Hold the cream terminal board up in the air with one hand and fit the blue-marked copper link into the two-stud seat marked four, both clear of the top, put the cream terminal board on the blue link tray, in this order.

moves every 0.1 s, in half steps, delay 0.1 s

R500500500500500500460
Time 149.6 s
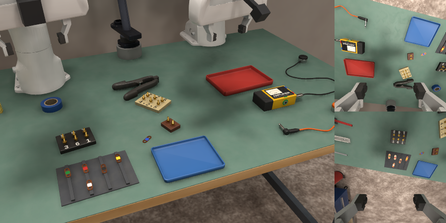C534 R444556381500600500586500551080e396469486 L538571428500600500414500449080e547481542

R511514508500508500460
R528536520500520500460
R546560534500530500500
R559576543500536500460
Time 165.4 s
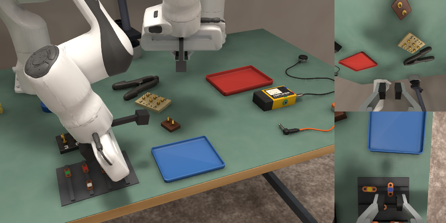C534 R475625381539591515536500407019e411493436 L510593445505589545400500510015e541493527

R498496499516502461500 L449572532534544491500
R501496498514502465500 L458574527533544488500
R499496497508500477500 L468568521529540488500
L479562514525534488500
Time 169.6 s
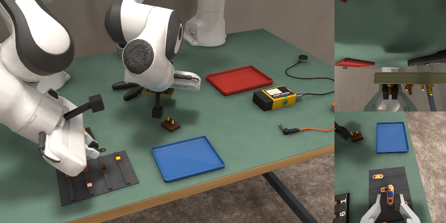C534 R461614381565574515523499403011e387490437 L504616453518564574403501522004e532523509

R455470553502518501500 L516478445499438502500
R461474556502518501500 L514480440499438502500
R471478559503518499500 L507482436501438503500
R480480558501518498500 L505486432501438503500
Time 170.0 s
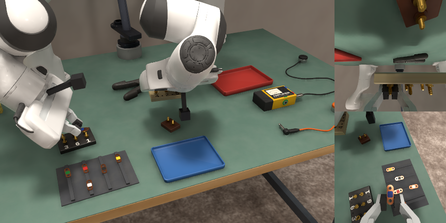C534 R451608392566575505508499400011e389479453 L507610442482565574403501476004e541526506

R494484554500518500500 L499488434499438502500
R506486548502518501500 L491490436499438502500
R525490543502516501500 L481490442499438502500
R543492534500516500500 L476492448499438502500
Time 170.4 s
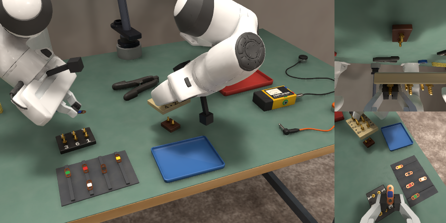C534 R449604404567575495493499400011e401472470 L506608428451564559424501435004e548528505

R567494520500518500500 L466494457497438501500
R587494508500518500500 L459496467498440499500
R595496497500514500500e466518416 L455496483498452499500
R593498491500508500500e467530396 L456496492498466499500
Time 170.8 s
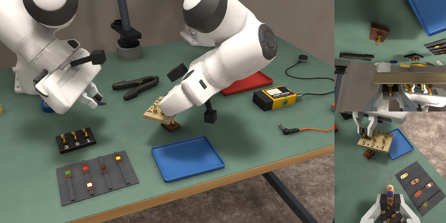C534 R463602409565575486479499402011e405472473 L500607418430564531461501408004e549519508

R576500489e485532415 L466498500498482499500
R553502490e502524446 L476500503
R526502494e504512475 L487500502
R508500498e502504492
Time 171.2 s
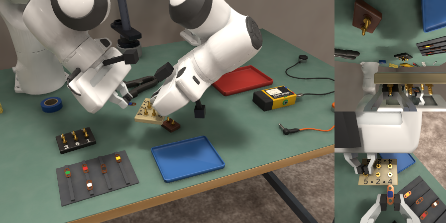C534 R479602407564575483476499403011e402478455 L492607418426565519476500403004e547514511

hold
hold
R513502498500502500500
R526504494503502499500
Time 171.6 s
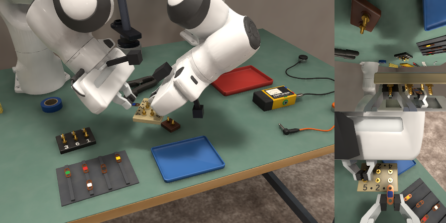C534 R481602406565575484476499403011e402478454 L492607418426565519475500403004e547514511

R533504493
R532504492
R525504495 L500498500
R516504495
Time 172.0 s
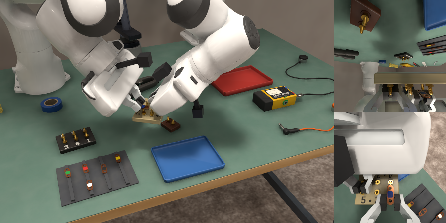C534 R487603405565575484475501403011e404481449 L491607418426565519475500403004e547514511

hold
R503500499
hold
hold
